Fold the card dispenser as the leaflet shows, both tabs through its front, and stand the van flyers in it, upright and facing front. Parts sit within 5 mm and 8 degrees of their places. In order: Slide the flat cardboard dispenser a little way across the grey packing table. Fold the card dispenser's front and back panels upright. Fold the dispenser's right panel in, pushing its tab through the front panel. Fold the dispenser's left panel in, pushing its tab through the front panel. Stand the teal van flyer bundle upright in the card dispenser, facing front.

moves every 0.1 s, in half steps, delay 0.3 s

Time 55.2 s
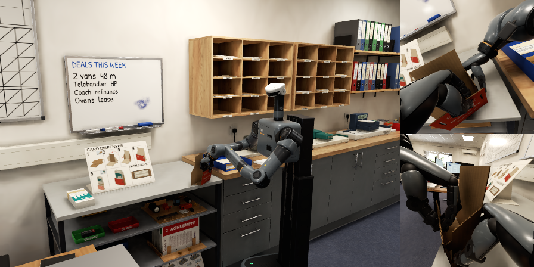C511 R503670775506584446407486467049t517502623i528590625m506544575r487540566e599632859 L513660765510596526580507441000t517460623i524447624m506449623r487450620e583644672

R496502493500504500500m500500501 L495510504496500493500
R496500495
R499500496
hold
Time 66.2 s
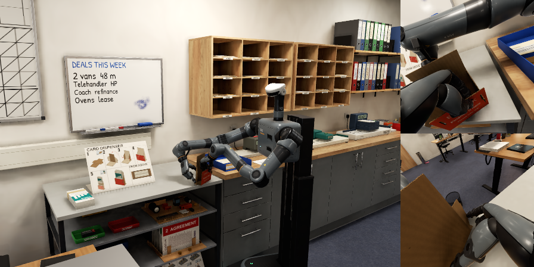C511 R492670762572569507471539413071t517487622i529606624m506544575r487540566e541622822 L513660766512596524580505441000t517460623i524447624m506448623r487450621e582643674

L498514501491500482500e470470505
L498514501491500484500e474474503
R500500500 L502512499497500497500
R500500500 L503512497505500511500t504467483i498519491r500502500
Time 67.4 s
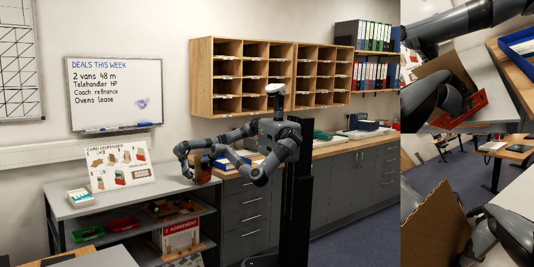C511 R492670762573569506470539413071t517487622i529605624m506544575r487540566e541622823 L513660766510596525580507441000t517460623i524448624m506449623r487450621e580641670

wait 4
Ri500499500
Ri500498500
Ri500497501
Ri500496501
Ri499495502
Rt500500499i499494501
Ri499494501
Ri499495501
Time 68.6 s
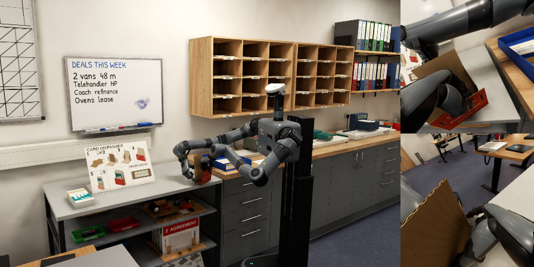C511 R492670762573569506470539413069t517487622i529602624m506544575r487540566e541622823 L513660766511596525580507441000t517460623i524448624m506449623r487450621e580641670

Rt500500501i500496501
Ri500496501
Ri499496501
Ri499496501
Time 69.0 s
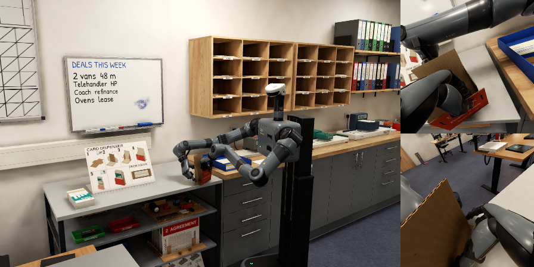C511 R492670762572569506470539413067t517487621i528597625m506544575r487540566e541622823 L513660766511596525580507441000t517460623i524448624m506449623r487450621e580641670

hold
hold
hold
hold
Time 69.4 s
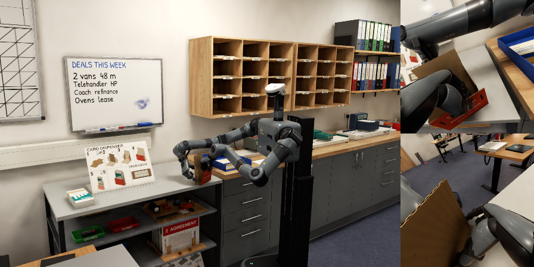C511 R492670762573569506470539413066t517487622i528595626m506544575r487540566e541622823 L513660766511596525580507441000t517460623i524448624m506449623r487450621e580641670

hold
Lt505468483m500507496r500504498
hold
hold
Ri500499500
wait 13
Rt501501500
hold
hold
hold
hold
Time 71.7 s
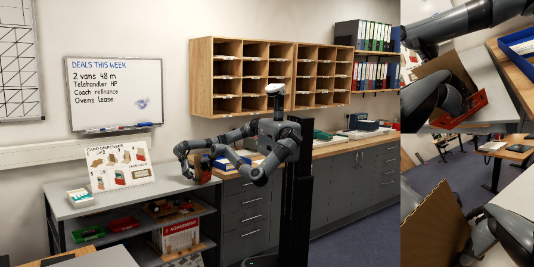C511 R492670762573569506470539413065t517488622i528595626m506544575r487540566e541622823 L513660766511596525580507441000t517460623i524448624m506449623r487450621e580641670

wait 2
R507502508500496500500t500501500 L499514498500500500500
R516502518500492500500 L500514500501500502500
R519502522499492498500t501501500
R517502522499492498500t501501500
R513502523t501502500i500497501
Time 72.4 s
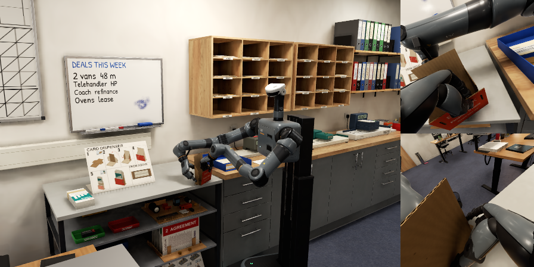C511 R493670763572569508472539412065t517488622i528596626m506544575r487540566e542622824 L513660766510596526580508441000t517460623i524448624m506449623r487450621e581641670

R509502518t501502501i500496501e508494521
R498500501502502499500t501503501
R484500482502506499500t500501501
R477502471500508500500t500498500
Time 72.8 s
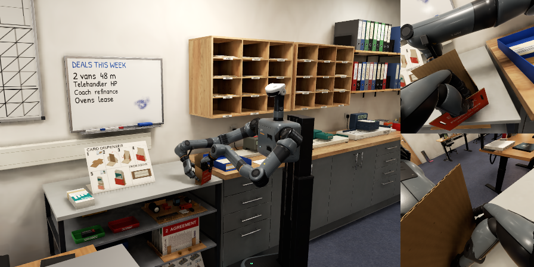C511 R496670768572568510476539411064t517490622i528597626m506544575r487540566e544622828 L513660767509596526580508441000t517460623i524448624m506449623r487450621e581641670

R475502472500508500500t500497499
R484502482500506500500i500499500
Rt500498500i501507499
Ri501511498
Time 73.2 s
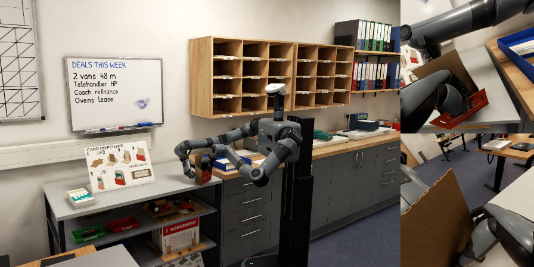C511 R494670764573568508472540413063t517489622i528593626m506544575r487540566e541622824 L513660767509596526580508441000t517460623i524448624m506449623r487450621e581641670

Ri501510497
R498500501
Lm500506497
hold
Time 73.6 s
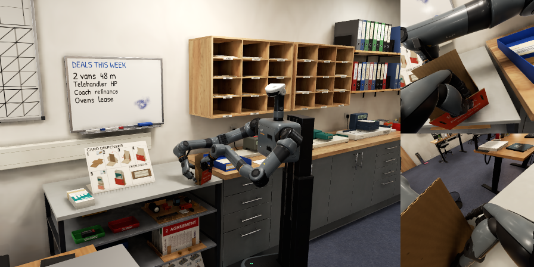C511 R493670762573568506470540413069t517487622i529602625m506544575r487540566e541622823 L513660767509596526580508441000t517460623i524448624m506449623r487450621e581641670

hold
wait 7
R507504517500498500500 L498514501501500502500
R515506531500496500500 L499514502502500506500
R514506527500496500500
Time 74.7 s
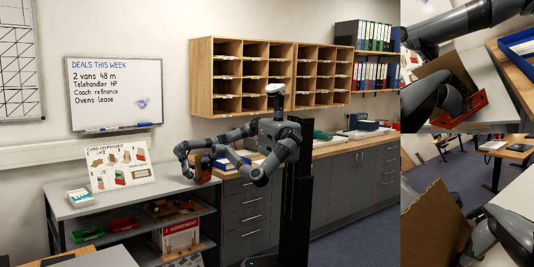C511 R493670762573568507471540413069t517487622i529601625m506544575r487540566e541622823 L513660767509596526580509441000t517460623i524448624m506448623r487450621e581641670

R508504514500496500500i501505498
hold
Ri501505498
hold
